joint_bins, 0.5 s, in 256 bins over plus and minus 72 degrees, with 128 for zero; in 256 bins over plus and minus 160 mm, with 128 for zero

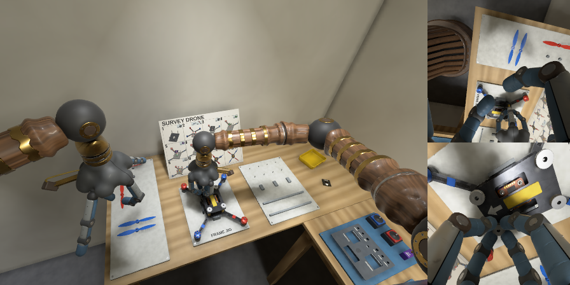R joints 26 74 -99 101 73 -85 -28, 614 2 85, 0 0 -100, -27 96 0, 15, tips 0 -17 178, 17 -1 179, 1 17 179, -18 1 179. L joints 70 93 -83 134 97 -93 -58, 495 293 320, 0 0 -100, 54 84 0, 24, tips 0 22 163, 145 0 159, 0 -22 163, -146 0 158. Torso joints 430. Base. Camera 116 170 852, 68 -28 -68, -33 -94 6

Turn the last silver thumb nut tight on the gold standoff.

129 121 134 128 122 121 195 0 128 132 125 123 130 124 126 123 123 133 126 124 128 128 128 128 128 128 128 31 128 128 128 128 128 128 128 128 128 128 128 128 128 128 128 128
